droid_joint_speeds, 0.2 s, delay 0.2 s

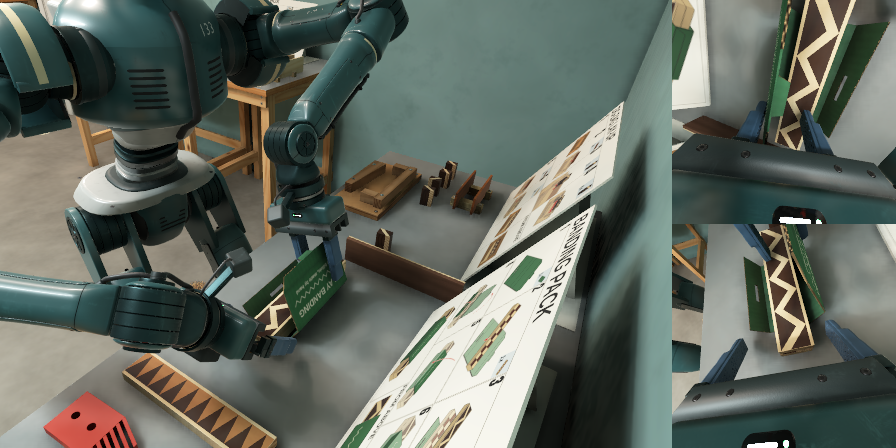R joints 56 48 -65 89 -69 69 -73, 464 -136 29, -11 71 -69, 99 17 1, 110. L joints 109 7 -122 99 -93 61 11, 463 4 55, 30 5 -95, -94 -15 -30, 48. Torso joints 384. Base. Camera 824 -413 500, -53 65 -54, 75 66 6

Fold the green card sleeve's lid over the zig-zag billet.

[0.00, -0.05, -0.03, 0.05, -0.07, -0.06, 0.07, 0.00, 0.00, 0.00, 0.00, 0.00, 0.00, 0.00, 0.00, 0.57, 0.000, 0.000, 0.000, 0.00]
